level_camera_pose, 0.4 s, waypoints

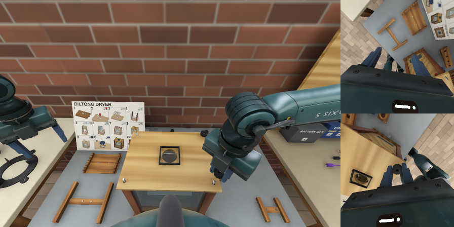R 134 360 179, 0 100 0, 69 0 -72, 26. L -390 351 262, 0 100 0, 77 0 64, 82. Base. Head 0 40. Camera 712, 0 64 77, 100 0 0
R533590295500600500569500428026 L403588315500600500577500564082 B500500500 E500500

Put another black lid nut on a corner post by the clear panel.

R533592294500600500569500428016
